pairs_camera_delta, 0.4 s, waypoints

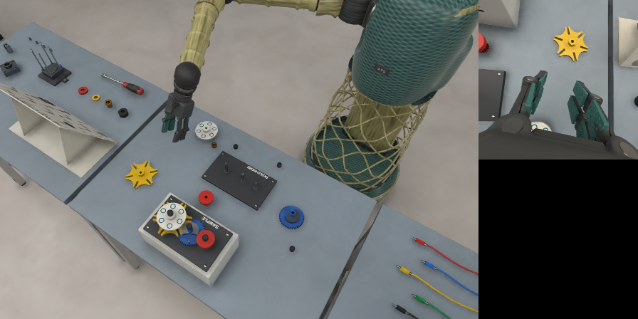R -236 -100 1308, -30 75 60, -71 -59 38, 50. Camera 1173, 0 -54 -84

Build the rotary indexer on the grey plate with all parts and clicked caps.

position x=+55 y=+2 z=+23 rotation rx=-1.2 ry=-15.0 rz=-24.2
